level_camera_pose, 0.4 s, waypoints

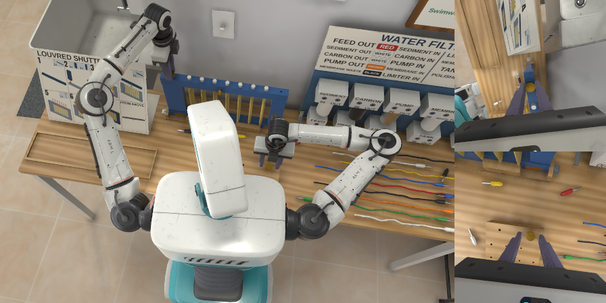R 159 1244 528, 0 100 0, 99 0 -17, 47. L -194 1048 787, 0 100 0, 16 0 99, 26. Base. Camera 2106, 0 91 42, 100 0 0
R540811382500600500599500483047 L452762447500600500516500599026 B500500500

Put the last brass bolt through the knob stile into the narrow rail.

R540815382500600501599500483015 L452762447500600500517500599014
